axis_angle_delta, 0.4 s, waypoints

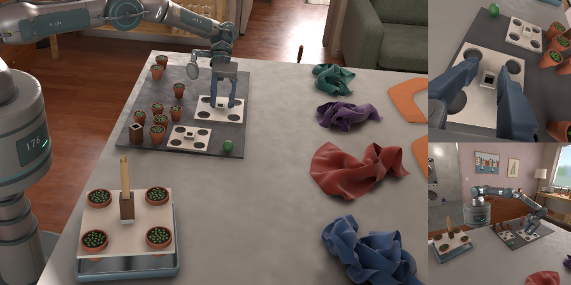R 616 346 888, 14 -74 -66, -98 -19 0, 41. Base. Camera 960 -966 1679, -21 79 -57, 96 29 5

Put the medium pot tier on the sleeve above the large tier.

position: 0.1 0.0 0.0; rotation: -0.07 0.13 0.99 0.5; gripper: 1.7
